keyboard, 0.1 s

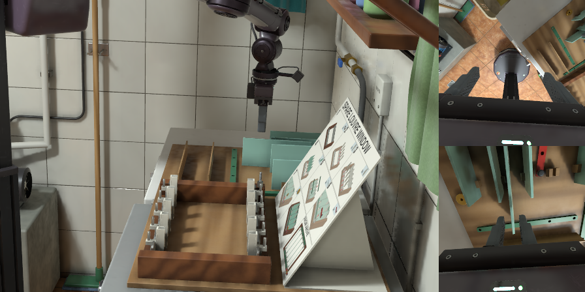R 136 540 1795, 0 100 0, -9 0 -100, 24. L -143 190 2021, 0 100 0, 68 0 -74, 110. Base. Camera 669, 1 32 95, 100 -4 0

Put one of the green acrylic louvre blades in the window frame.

R> f6
